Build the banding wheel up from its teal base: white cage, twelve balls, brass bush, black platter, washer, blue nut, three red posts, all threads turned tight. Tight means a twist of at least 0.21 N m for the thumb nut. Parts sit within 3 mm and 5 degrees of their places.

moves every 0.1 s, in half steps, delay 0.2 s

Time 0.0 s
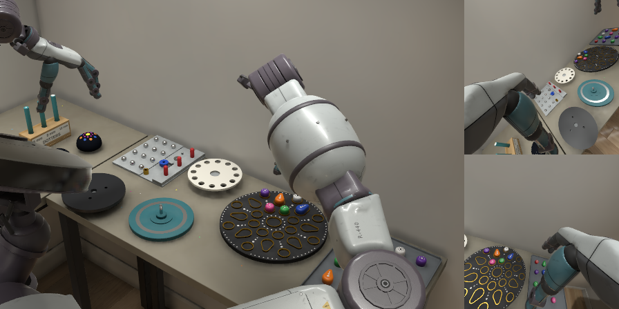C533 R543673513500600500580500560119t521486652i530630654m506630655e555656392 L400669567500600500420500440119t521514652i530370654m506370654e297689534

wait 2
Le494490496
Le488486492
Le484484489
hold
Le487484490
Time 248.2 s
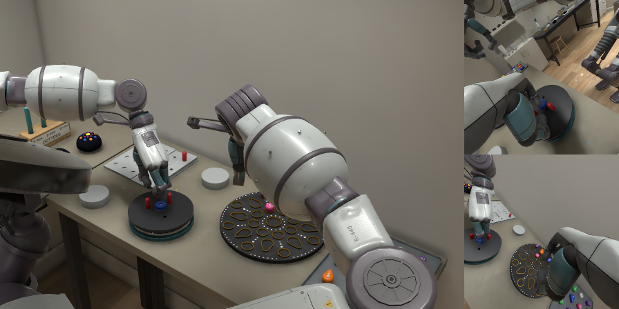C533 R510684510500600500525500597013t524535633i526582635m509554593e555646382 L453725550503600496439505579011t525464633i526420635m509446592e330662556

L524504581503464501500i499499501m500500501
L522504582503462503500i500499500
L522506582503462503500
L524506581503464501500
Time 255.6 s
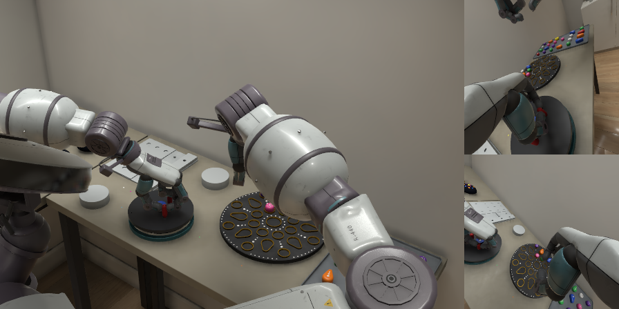C533 R510684510500600500525500597013t524535633i526582635m509554593e555646382 L461730534505600500401505491000t524457633i527429635m508444579e320665552

hold
L500500500
hold
hold
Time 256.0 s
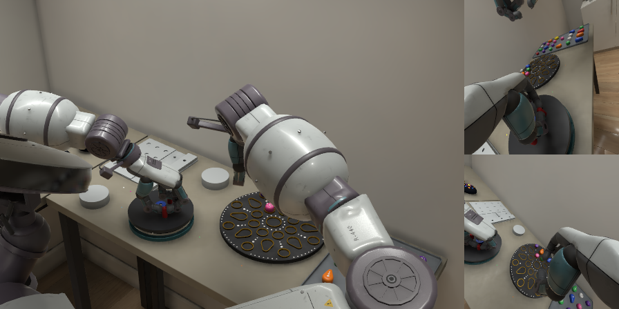C533 R510684510500600500525500597013t524535633i526582635m509554593e555646382 L461731534505600500401505491000t524457633i527429635m508444579e320666552

hold
hold
hold
Lt501496498i500504498
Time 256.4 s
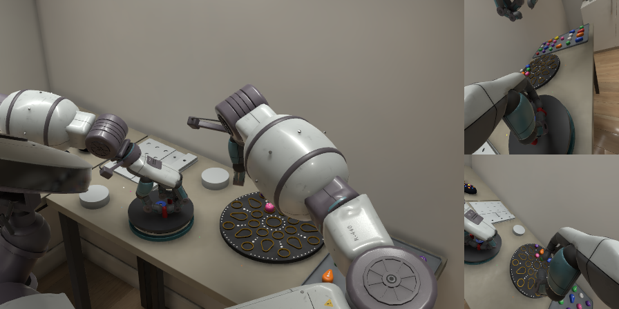C533 R510684510500600500525500597013t524535633i526582635m509554593e555646382 L461731534505600500401505491000t524457633i527429635m508444579e320666552

Lt500498499i500502499
Lt500501500i501500500
Li500499500
Lt500501500
Lt500501500i499499500
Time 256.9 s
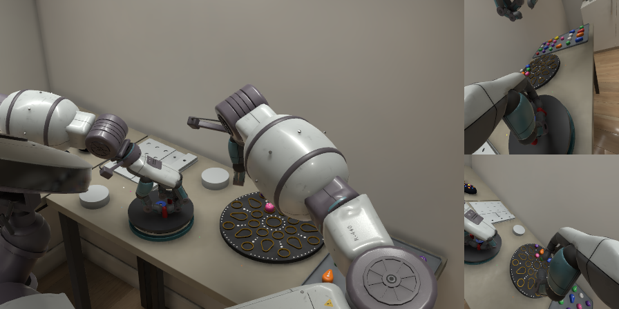C533 R510684510500600500525500597013t524535633i526582635m509554593e555646382 L461731534505600500401505491001t524457633i527429635m508444579e320666552

Lt500503500i499498500
Lt500507501i499492500m500501503
Lt500507500i499492499m500502508
Lt500503500i499494500m500502509
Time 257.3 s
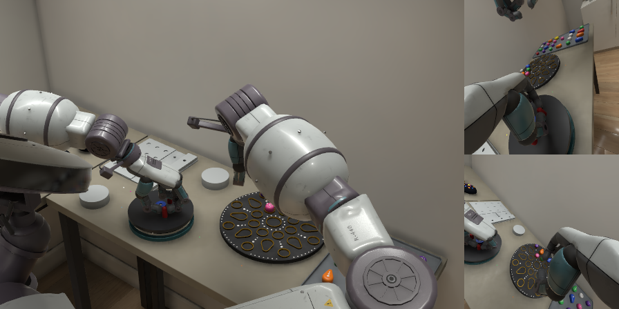C533 R510684510500600500525500597013t524535633i526582635m509554593e555646382 L461731534505600500401505491003t524459633i527427635m508444579e320666552

L500498500i500498500m500501509
L500490500m500500506
L498478501m500500504
L493458503m500500503
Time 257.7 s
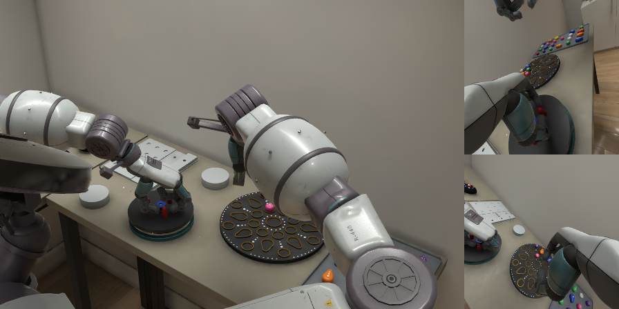C533 R510684510500600500525500597013t524535633i526582635m509554593e555646382 L461731534505600500401505491011t524465633i526420635m508446588e320666552

L485440506t501501500i500499500
L461434517t500505500i499495500
L435440530t501509502i499492500
L417450540t500511502i498490500
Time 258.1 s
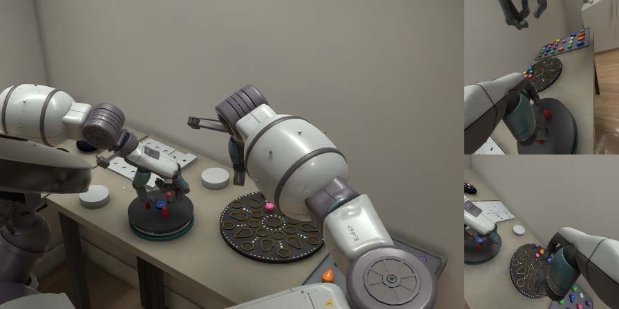C533 R510684510500600500525500597013t524535633i526582635m509554593e555646382 L460722535506600501401506491011t524464633i526419635m508446593e318666550

L410458543t499511506i498489505
L413466542t498511510i498492508e438568448
L421468538t496509512i497491512
L434474533t498505508i498494509
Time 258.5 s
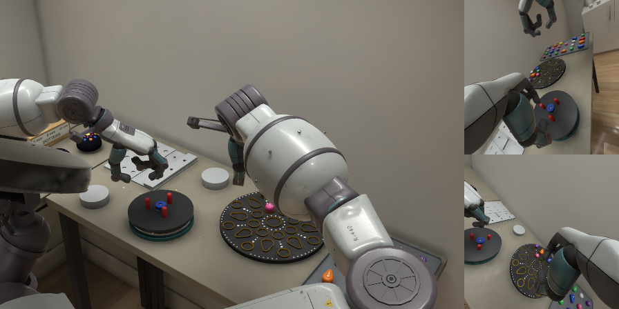C533 R510684510500600500525500597013t524535633i526582635m509554593e555646382 L443711542506600501401506491028t524475635i524409636m508446593e303681540

L446478526t497501504
L462486518t499499501
L475490513t500499500
L488496507t502501500
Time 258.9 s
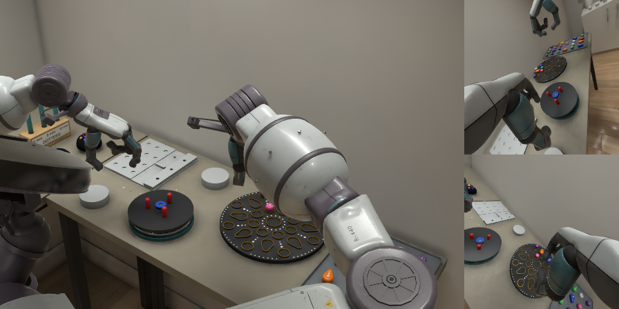C533 R510684510500600500525500597013t524535633i526582635m509554593e555646382 L428705549506600500401506491041t521484647i521399649m508446593e295692531

hold
hold
hold
hold
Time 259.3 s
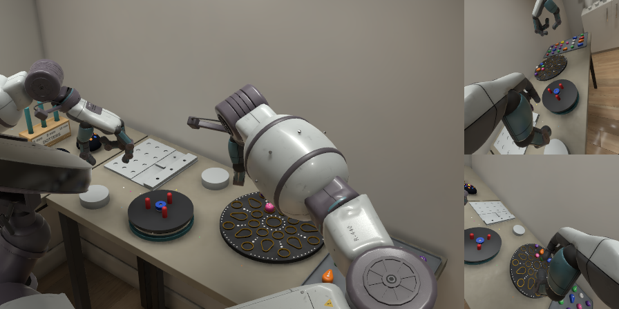C533 R510684510500600500525500597013t524535633i526582635m509554593e555646382 L425703551506600500401506491041t521484647i521399649m508446593e294693530

hold
hold
hold
hold
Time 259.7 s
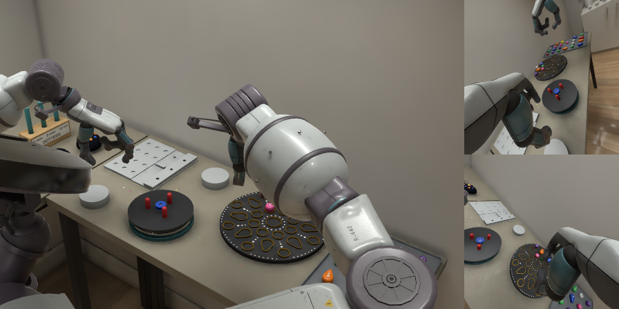C533 R510684510500600500525500597013t524535633i526582635m509554593e555646382 L425703551505600500401505491041t522484647i521399649m508446593e294693530

hold
hold
hold
hold
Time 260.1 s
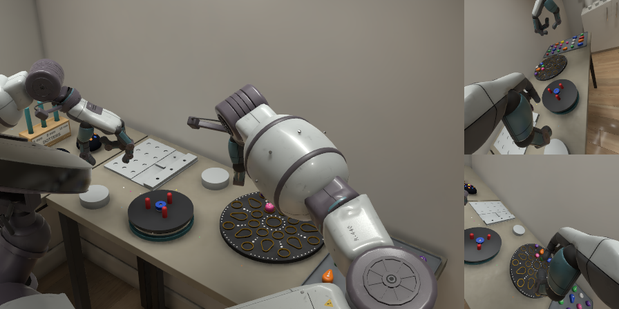C533 R510684510500600500525500597013t524535633i526582635m509554593e555646382 L425703551505600500401505491041t522484647i521399649m508446593e294693530

done
